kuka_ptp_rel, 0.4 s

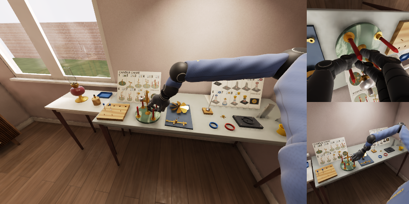R joints 108 44 -100 130 -66 -17 102, 714 -92 916, 48 25 -84, 21 89 39, 0, tips 0 -12 177, 15 14 179, -15 3 175. Torso joints 542. Base. Head -7 34. Camera 143 -16 1375, 82 -10 -57, -12 -99 0

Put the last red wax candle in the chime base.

GRIP(5.1)
SET_thumb({thumb_x 0.0, thumb_y -11.7, thumb_z 2.2})
SET_index({index_x 0.0, index_y 15.6, index_z 4.5})
SET_middle({middle_x 0.0, middle_y 4.9, middle_z 0.5})
